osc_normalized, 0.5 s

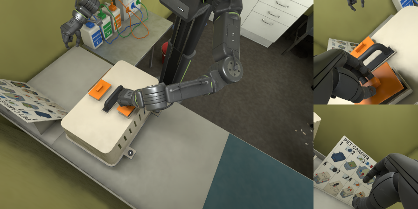R 593 -172 346, 31 3 -95, 94 10 31, 18, tips 12 18 105, 12 61 105, 6 37 62, -8 34 55, -18 33 50. L 585 219 337, 1 -5 -100, -28 96 -5, 8, tips 12 -30 105, 21 -49 106, 5 -50 105, -9 -36 47, -18 -35 43. Base. Camera 753 453 903, -39 -24 -89, -71 69 12

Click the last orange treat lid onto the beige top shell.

[0.000, 0.003, 0.000, 0.000, 0.000, 0.000, 0.54, 0.000, 0.000, 0.000, 0.000, 0.000, 0.000, 0.000, 0.000, 0.000, 0.000, 0.000, 0.000, 0.000, 0.000, 0.000, -0.016, -0.007, -0.056, 0.020, 0.021, 0.084, 1.00, 0.000, 0.000, 0.000, 0.000, 0.000, 0.000, 0.000, 0.000, 0.000, 0.000, 0.000, 0.000, 0.000, 0.000, 0.000, 0.000, 0.000, 0.000]
